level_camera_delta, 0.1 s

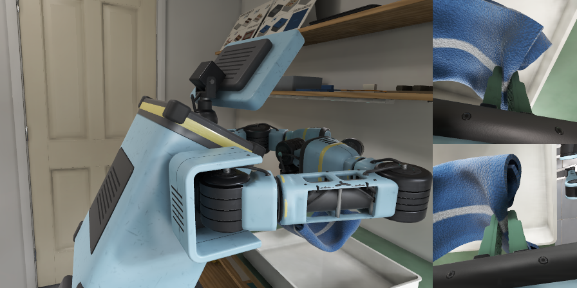R 243 362 834, 11 99 4, -91 12 -39, 10. L 405 364 900, -11 99 -6, 91 13 39, 10. Base. Camera 1341, 1 17 99, 100 -4 0

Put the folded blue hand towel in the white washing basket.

R499500501500500500496 L500500501500500500496 B499481500
